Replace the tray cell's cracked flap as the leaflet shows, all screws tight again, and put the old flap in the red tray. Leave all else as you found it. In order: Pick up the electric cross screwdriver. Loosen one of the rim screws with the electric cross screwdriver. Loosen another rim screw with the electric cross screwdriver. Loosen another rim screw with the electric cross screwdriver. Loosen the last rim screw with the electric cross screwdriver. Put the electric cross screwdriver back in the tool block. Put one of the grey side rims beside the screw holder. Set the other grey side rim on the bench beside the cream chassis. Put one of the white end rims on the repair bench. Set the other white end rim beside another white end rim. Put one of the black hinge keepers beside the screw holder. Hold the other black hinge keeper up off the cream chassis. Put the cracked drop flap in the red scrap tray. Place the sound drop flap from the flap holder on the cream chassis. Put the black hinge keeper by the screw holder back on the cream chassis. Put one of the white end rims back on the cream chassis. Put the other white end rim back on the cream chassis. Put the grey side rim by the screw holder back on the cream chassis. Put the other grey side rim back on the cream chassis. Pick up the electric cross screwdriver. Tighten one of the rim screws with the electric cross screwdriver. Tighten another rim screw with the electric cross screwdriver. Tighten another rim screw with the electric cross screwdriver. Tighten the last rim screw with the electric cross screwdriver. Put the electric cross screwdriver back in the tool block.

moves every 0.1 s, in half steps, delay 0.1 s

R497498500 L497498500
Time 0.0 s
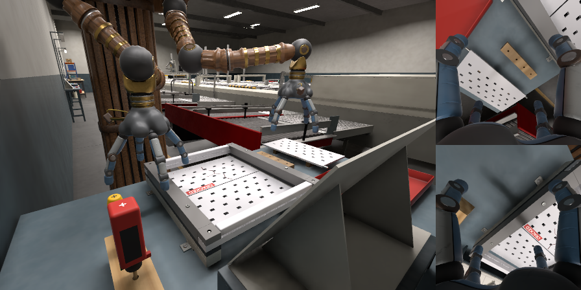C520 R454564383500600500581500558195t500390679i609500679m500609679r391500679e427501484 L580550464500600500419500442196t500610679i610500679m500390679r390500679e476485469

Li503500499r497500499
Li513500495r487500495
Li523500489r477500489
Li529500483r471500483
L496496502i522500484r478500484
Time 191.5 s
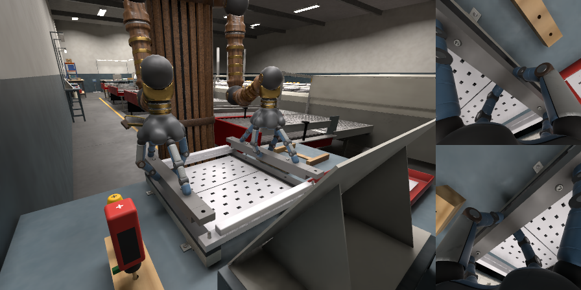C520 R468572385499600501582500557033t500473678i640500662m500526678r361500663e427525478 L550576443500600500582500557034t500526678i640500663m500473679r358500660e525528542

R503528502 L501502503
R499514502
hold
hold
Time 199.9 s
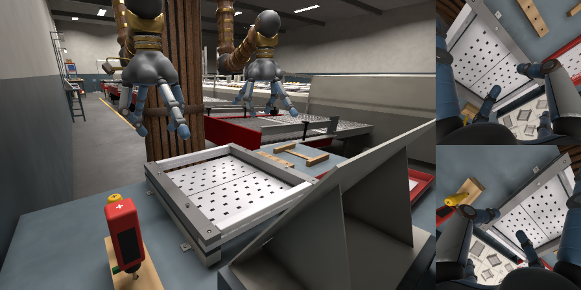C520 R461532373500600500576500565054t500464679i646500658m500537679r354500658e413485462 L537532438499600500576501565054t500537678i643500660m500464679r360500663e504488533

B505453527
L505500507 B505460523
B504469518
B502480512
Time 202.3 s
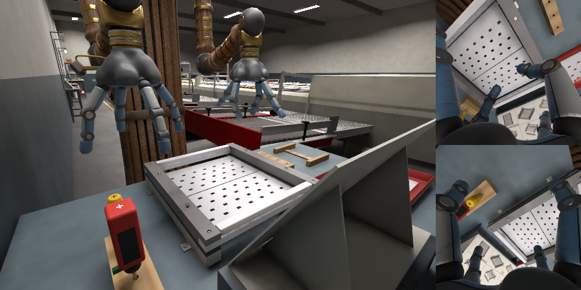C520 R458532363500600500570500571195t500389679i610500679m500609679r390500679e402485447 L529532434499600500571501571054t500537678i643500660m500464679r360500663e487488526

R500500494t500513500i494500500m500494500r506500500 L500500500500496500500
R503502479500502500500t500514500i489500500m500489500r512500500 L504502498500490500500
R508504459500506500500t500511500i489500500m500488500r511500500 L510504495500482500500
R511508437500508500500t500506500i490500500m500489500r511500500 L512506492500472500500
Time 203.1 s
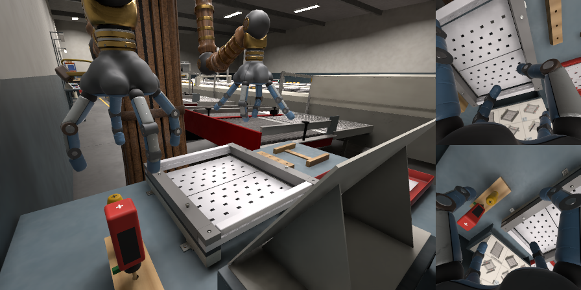C520 R462535341500600501576500565159t500408679i589500679m500587679r413500679e415478430 L533535430499600500545501589054t500537678i643500660m500464679r360500663e490488523

R515510414497512500500t500508500i490500500m500489500r511500500 L516508491500464500500
R514508421497510500500t500508500i489500500m500488500r511500500 L516508491500464500500
R511506437496508499500t500508500i489500500m500488500r511500500 L516508491499464499500
R508502456t500508500i489500500m500488500r512500500 L516510491500464500500
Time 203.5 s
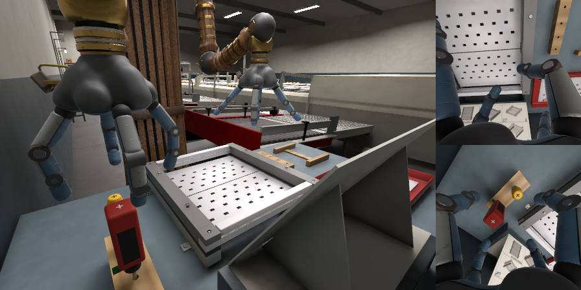C520 R466538321500600501581500558132t500420679i574500679m500571679r428500679e422468415 L538538427499600500514500599054t500537678i643500660m500464679r360500663e492487520

R503500476497502500500t500509500i489500500m500488500r512500500 L516508491500464500500
Rt500509500i488500500m500488500r512500500 L515508489499464499500
Rt500510500i488500500m500488500r512500500 L515510489499464499500
Rt500512500i487500500m500488500r513500500 L516510491500464500500
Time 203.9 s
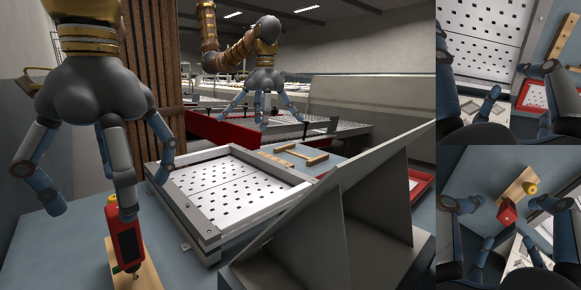C520 R467539317499600500582500557106t500431679i560500679m500557679r442500679e423466412 L541540424500600500485500599054t500537678i643500660m500464679r360500663e495486517

Rt500512500i487500500m500487500r513500500 L518508489500464500500
Rt500512500i487500500m500487500r513500500 L519508488500464500500
Rt500513500i487500500m500493500r507500500 L516510488499464499500
Rt500513500i493500500m500494500r506500500 L514510491499466499500
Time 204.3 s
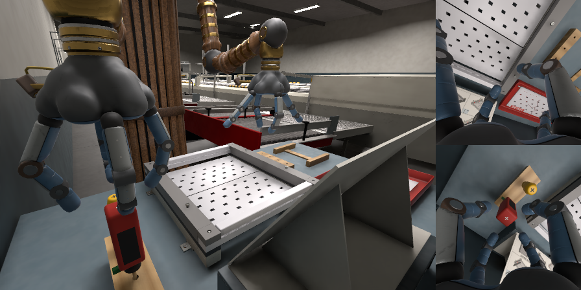C520 R467539317500600500582501557075t500447679i544500680m500542679r457500679e423467413 L546543421500600500457500590054t500537678i643500660m500464679r360500663e497486514

Rt500513500i494500500r504500500 L511506494500472500500
Rt500503499i493500498m500493498r507500498 L510502495500480500500
Rt500509496i483500494m500483494r517500494 L507500498499490499500
Rt500502499i498500499m500498499r502500499 L501500501499496499500
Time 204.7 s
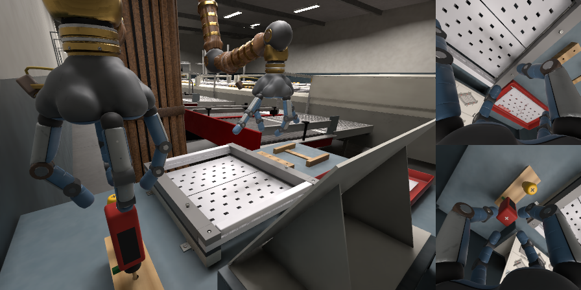C520 R467539317500600500582501557060t500457679i537500678m500537678r463500678e423467413 L548544420500600500443500582054t500537678i643500660m500464679r360500663e499485512

Rt500508498i493500497m500493497r507500497
Rt500497502i509500503m500509503r492500503
Rt500499502
R500506500
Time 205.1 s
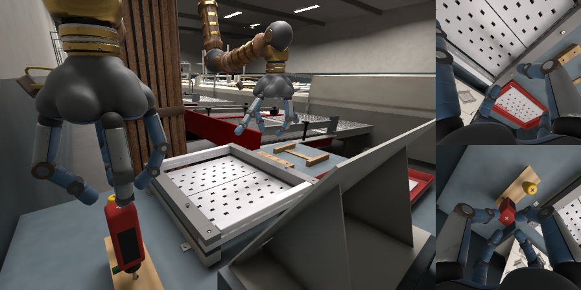C520 R467539317500600500582501557052t500462678i534500677m500534677r466500677e423467413 L548544420500600500442500582054t500537678i643500660m500464679r360500663e499485512

R499520499500502497500r497500501
R497534497i501500500
R497548500
R499554501
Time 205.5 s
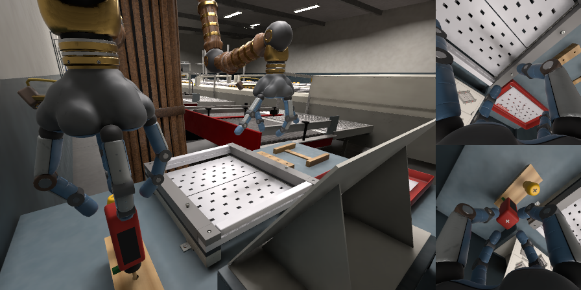C520 R467545316501600500582499557058t500461679i539500679m500539679r462500679e423466411 L548544420500600500443500582054t500537678i643500660m500464679r360500663e499485512

R499558501
R499550501
R499536504
R499520504
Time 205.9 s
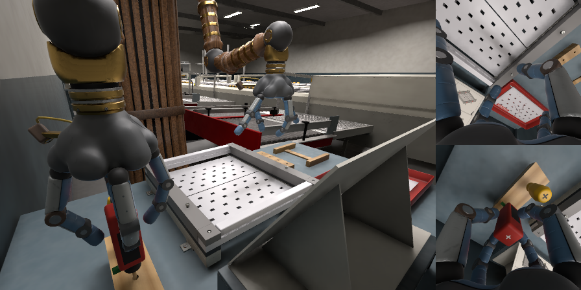C520 R467557316501600500582499557058t500461679i539500679m500539679r462500679e423464409 L548544420500600500443500582054t500537678i643500660m500464679r360500663e499485512

hold
hold
hold
hold
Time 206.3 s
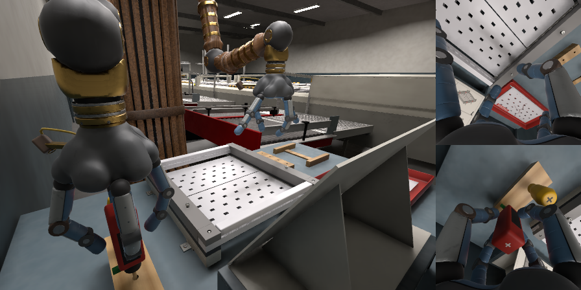C520 R467559316501600500582499557058t500461679i539500679m500539679r462500679e423465409 L548544420500600500443500582054t500537678i643500660m500464679r360500663e498485512

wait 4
Rt500505500i495500500m500496500r505500500
hold
Rt500506500i495500500m500495500r505500500
Rt500505500i495500500m500495500r505500500
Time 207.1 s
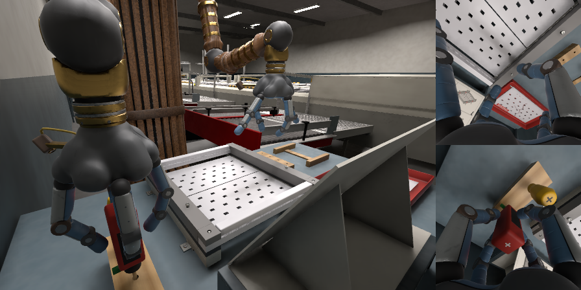C520 R467559316501600500582499557050t500466679i535500679m500535679r466500679e423465409 L548544420500600500443500582054t500537678i643500660m500464679r360500663e499485512

Rt500505500i495500500m500495500r505500500
Rt500505500i495500500m500495500r505500500
Rt500506500i495500500m500495500r505500500
Rt500500499i500500499m500495500r505500500
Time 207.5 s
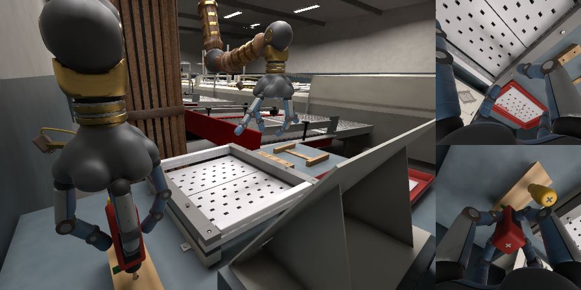C520 R467559316501600500582499557040t500471680i531500679m500530679r471500679e423465409 L548544420500600500443500582054t500537678i643500660m500464679r360500663e499485512

R497498503t500505497i493500497m500493497r507500497
Rt500515493i479500490m500481490r519500490
Rt500519491i473500486m499476486r524500486
hold
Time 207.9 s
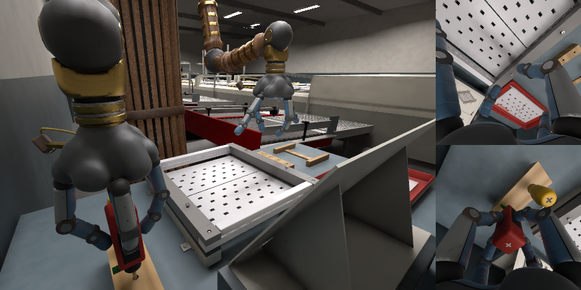C520 R467559316501600500582499557036t500473679i529500679m500528679r473500679e423465409 L548544420500600500443500582054t500537678i643500660m500464679r360500663e499485512

hold
R500496503m500477487
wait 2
R500488503
R500472503
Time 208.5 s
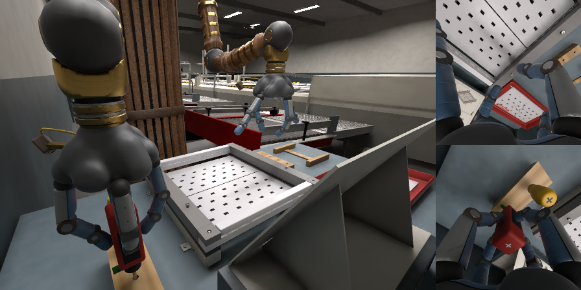C520 R467559316501600500582500557036t500473679i529500679m500528678r473500679e423465409 L548544420500600500443500582054t500537678i643500660m500464679r360500663e499485512

R499464501500504500500
R497468503500510500500t500518490i474499486m500475486r525500486e513494498
R499474504500516500500t500521489i471499484m500472484r528500484
R499478504500522500500t500523487i468499481m500469481r531500481
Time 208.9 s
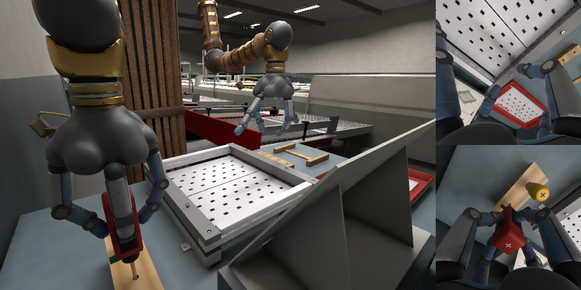C520 R467552316501600500586500551036t500473679i529500679m500528678r474500679e424466411 L548544420500600500443500582054t500537678i643500660m500464679r360500663e498485512

R499478501500526500500t500524487i466499480m500467480r532499480
R500478503500528500500
R500476503500528500500
R499476501500526500500
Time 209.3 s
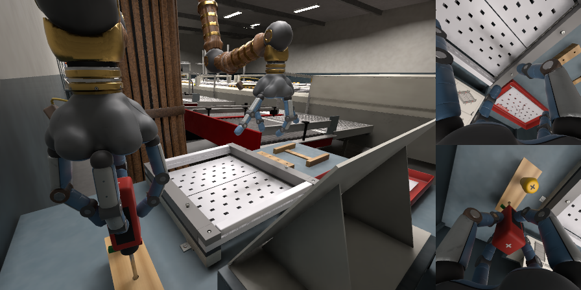C520 R466548316500600499596500529035t500473679i529500678m500528678r474500678e425466413 L548544420500600500443500582054t500537678i643500660m500464679r360500663e498485512

R500476503500526500500
R500476503500526500500
R499476501500526500500
R499476501501528499500
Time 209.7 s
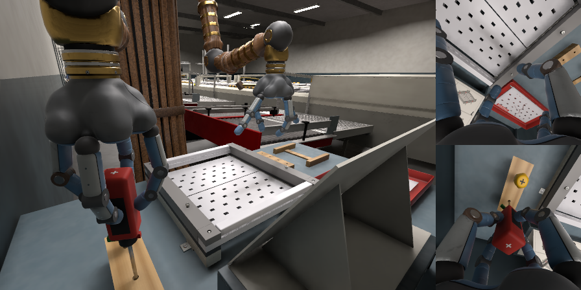C520 R467543316500600499600500508035t500473679i529500678m500528678r474500678e426466413 L548544420500600500443500582054t500537678i643500660m500464679r360500663e498485512

R499478504501528499500
R499476504500532500500
R499474504500534500500
R500474506500536500500
